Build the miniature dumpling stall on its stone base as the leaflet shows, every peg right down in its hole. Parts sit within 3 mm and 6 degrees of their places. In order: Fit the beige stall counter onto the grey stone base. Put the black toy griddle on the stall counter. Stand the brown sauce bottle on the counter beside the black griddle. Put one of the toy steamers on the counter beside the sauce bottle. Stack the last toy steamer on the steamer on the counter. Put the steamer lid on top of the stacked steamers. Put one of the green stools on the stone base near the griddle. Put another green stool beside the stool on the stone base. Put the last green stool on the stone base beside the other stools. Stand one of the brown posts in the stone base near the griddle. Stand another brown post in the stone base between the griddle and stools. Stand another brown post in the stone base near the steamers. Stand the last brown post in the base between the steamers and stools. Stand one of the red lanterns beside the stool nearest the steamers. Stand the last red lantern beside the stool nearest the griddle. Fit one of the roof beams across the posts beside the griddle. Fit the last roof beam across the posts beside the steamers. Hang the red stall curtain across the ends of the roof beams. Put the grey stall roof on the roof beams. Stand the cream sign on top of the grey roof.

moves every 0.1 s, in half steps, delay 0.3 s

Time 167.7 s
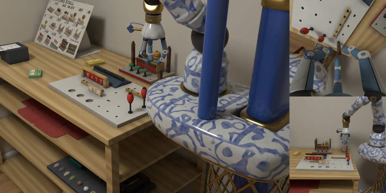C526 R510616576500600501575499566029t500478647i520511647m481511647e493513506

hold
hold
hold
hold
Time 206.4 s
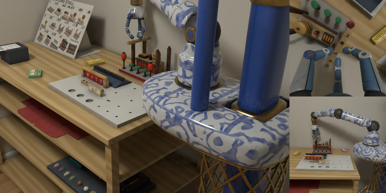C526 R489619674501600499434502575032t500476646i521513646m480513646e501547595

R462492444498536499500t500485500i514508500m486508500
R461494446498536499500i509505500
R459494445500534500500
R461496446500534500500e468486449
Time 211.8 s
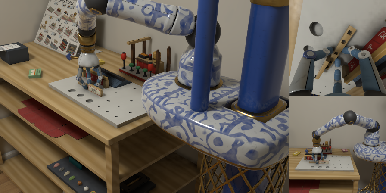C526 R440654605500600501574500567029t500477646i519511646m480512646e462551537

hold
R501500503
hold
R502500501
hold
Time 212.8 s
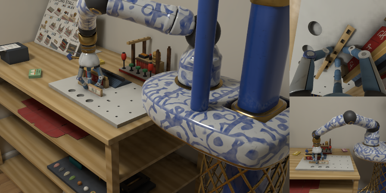C526 R441654605500600501574500567031t500476647i520511647m479512647e462551537

hold
R501500503
hold
R502500501
hold
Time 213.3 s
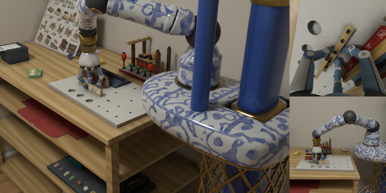C526 R441654606500600501574500567031t500476647i520511647m479512647e463551537

hold
hold
Rt500506500i496498500m504498500
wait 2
Rt500504499m502498500
Rt500505498i498498499m503497499
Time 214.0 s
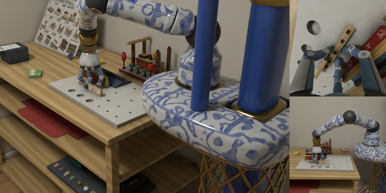C526 R441654606500600501574500567029t500478647i520511647m480512647e463551538

Rt500507498i497497499m504496499
Rt500507497m504495498
Rt500508497i497496499m504495498
Rt500508496i497495498m503494497
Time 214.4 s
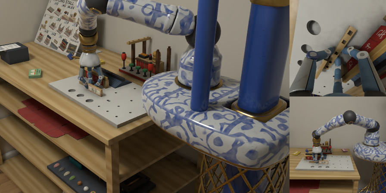C526 R441654606500600501574500567023t500482647i517511647m483511647e463551538

Ri497494498
hold
hold
R500490500
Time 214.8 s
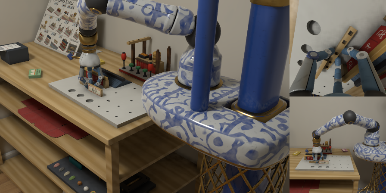C526 R441654606500600501574500567021t500482647i516510647m484510647e463551538

R502478501
R502464501
R505452503500498500500
R522438509500492500500e512464495
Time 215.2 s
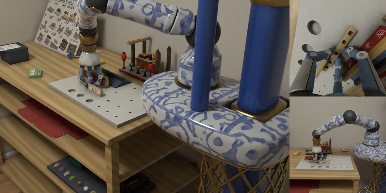C526 R441652606499600501574500567020t500482647i516510647m484510646e463549537

R538428518500484500500
R547436522498476499500
R550450526498468499500
R551462527501464498500
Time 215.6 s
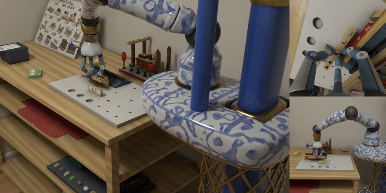C526 R445641607499600501571500570020t500482647i516510647m484510646e465544536

R552468525501464498500
R551472524498466499500e518476521
R551476527498466499500
R553478528501464498500
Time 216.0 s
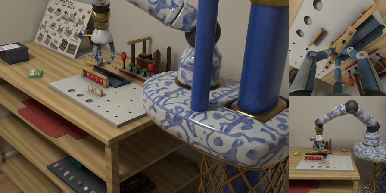C526 R456630613499600501552499585020t500482647i516510647m485510646e470534539

R556478527501466498500
R556480527500466500500
R555482529500464500500
R553482528500464500500e523484525
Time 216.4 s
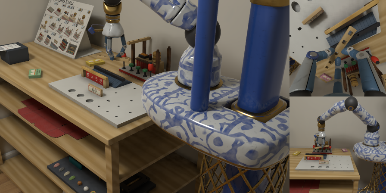C526 R467625619499600501528499596020t500482647i516510647m485510646e475528544

R554482526500466500500
R556484527501466498500
R557486530501466498500
R556486527500466500500
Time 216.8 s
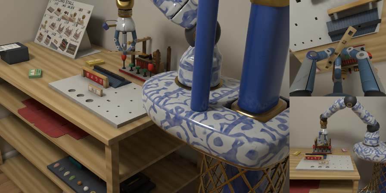C526 R481621625499600501498499600020t500482647i516510647m485510646e482522552

R556486527500464500500
R558486528499464497500
R555488529500466500500
R555490529500466500500e525494529
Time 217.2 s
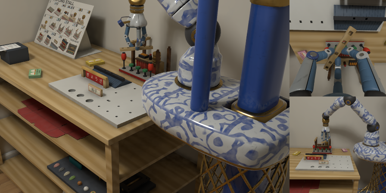C526 R492618631499600501474499597020t500482647i516510647m485510646e487519557

R558490528501466498500e525498529
R563494531501466498500e532498535
R568496533500468500500e534500538
R563504531500478500500e530506538
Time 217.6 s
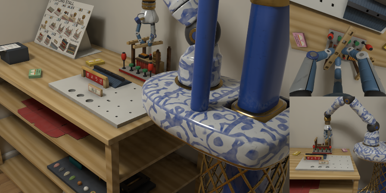C526 R504616637499600500450499586020t500482647i516510647m485510646e494516564

R551516524500490500500e521512533
R530520516500496500500
R512522506
R504514502
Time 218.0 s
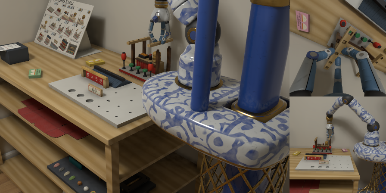C526 R519617644499600500433499574020t500482647i516510647m485510646e502517574

hold
hold
hold
hold
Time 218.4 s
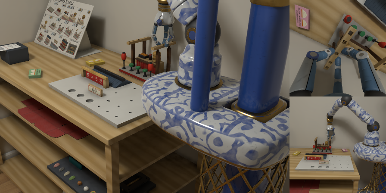C526 R521620645499600500433500574020t500482647i516510647m485510646e502519576

R498502499
R498504499497500501500
R500508500
R502510501
R500510500
R498510499
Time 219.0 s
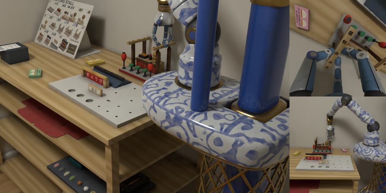C526 R520620645499600499433500574020t500482647i516510647m485510646e502519576

R500512500
R500508500
hold
hold
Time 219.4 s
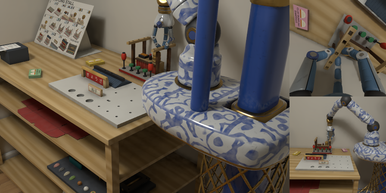C526 R520622645499600499433500574020t500482647i516510647m485510646e502520577

Rt500501500i501500500m499500501
Rt500501500i501500500m499500500
R500498500t500499500
Ri501500500m499500500
R500494500t500498499i502501500m498501500
R498488499i503501500m497501500
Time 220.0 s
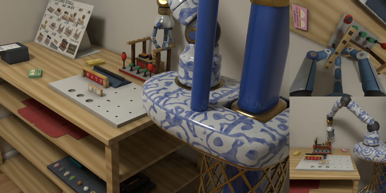C526 R520623645499600499433500574022t500481647i516511647m484511646e502521578

R488474496t500494500i505502500m495502500
R475466491500504500500t500495500
R452472484500514500500
R434482479500524500500i501500500e465498464
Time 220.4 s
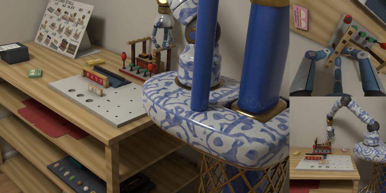C526 R520621645499600499433500574027t500479646i518512647m482511646e502519576

R431492480500532500500
R441500483500536500500
R448506484500536500500
R448508484500536500500
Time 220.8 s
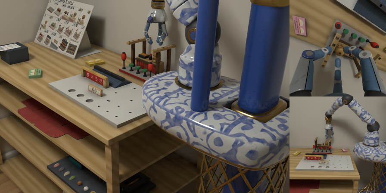C526 R509616642499600499443500582034t500474647i522513647m479513646e496518569

R445510485500536500500
R448510484500534500500
R449510485500534500500
R449512485500536500500e468520479
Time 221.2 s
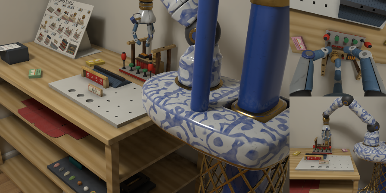C526 R496617638499600500468500595034t500474646i522513647m479513646e490521564

R448512487502536501500e468522479
R448514484502536501500
R448514482500534500500
R449514485500534500500
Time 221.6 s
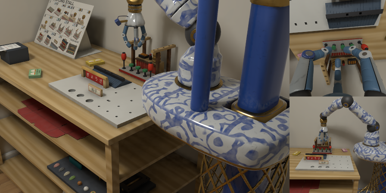C526 R487619635499600500491500600034t500474646i522513647m479513646e485524561

R448516487500536500500
R449516485500536500500
R449516485502536501500
R449518485502536501500
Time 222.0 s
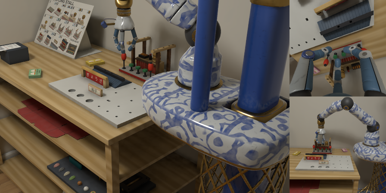C526 R475623632499600501518499598034t500474646i522513647m479513646e479528556

R449520485499536502500e476532485
R451520486499536502500
R449520485500534500500
R449524485500534500500
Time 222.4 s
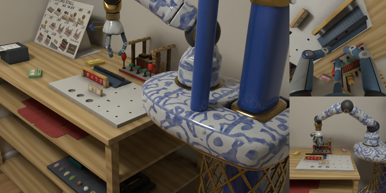C526 R462627628500600501548499588034t500474646i522513647m479513646e472536552

R446536483500530500500
R446546483500524500500
R463542489
R484534496501504503500
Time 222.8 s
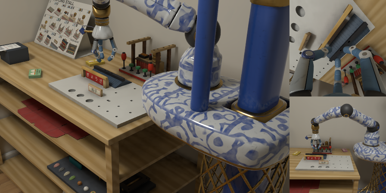C526 R451632624500600500569500572034t500474646i522513647m479513646e468543549

R496518500
hold
hold
hold
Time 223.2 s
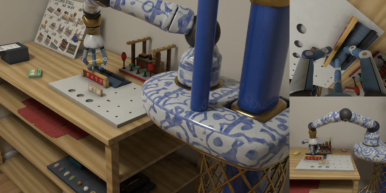C526 R444640622500600500575500566034t500474646i522513647m479513646e466548549

R502504501
R502510501
R500514500
R500518500e496514500
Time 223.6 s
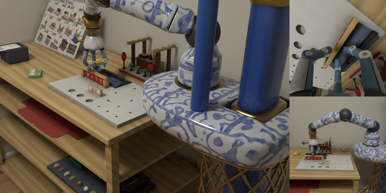C526 R444641622499600501575500566034t500474646i522513647m479513646e466548550

R500516500e495516497
R500510500e498506499
R500506500e500502500
hold
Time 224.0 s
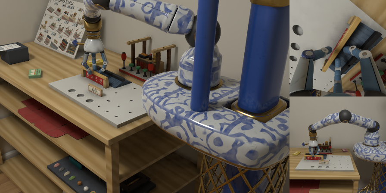C526 R444645623500600501575500566034t500474646i522513647m479513646e466550550

hold
hold
Rt500510500i492495500m508495500
hold
hold
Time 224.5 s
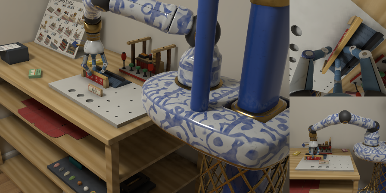C526 R444646623499600501575500566034t500474646i522513647m479513646e465551550

hold
Rt500503500i497498499m503498500
Rt500505500i496497499m503497500
Rt500506499i495496498m504496500
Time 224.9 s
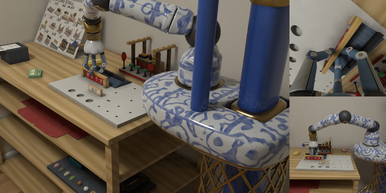C526 R444646623499600501575500566018t500483647i515509647m486509647e465551550

Rt500507498m503495499
Rt500507496i497495498m503495498
Rt500507494i498495497m502494496
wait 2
R500490500
R500478500
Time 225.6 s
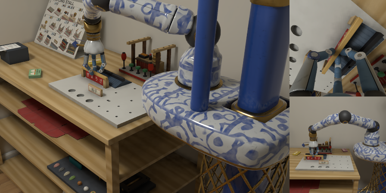C526 R444646623499600501575500566013t500484646i512508646m488507646e465551550

R503462499
R506446501
R516428508
R531414518500498500500e518456500
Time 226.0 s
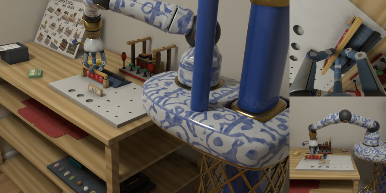C526 R444643622499600501575500566013t500484646i512508645m488507646e465550550

R550416529e521458507
R564426533
R576438540
R582448545
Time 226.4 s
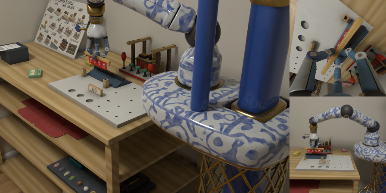C526 R451624626499600501574500567013t500484646i512508645m488507646e470539549

R586456547501500498500
R588460548e526484536
R588464548e527488539
R588472548e531490544
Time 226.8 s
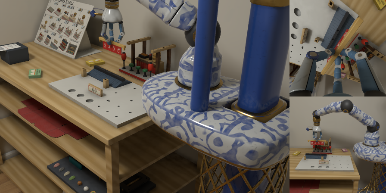C526 R466613634499600501574500567013t500484646i512508645m488507646e475533554

R589490546e531498548
R582514543e525508547
R556538531
R529550518
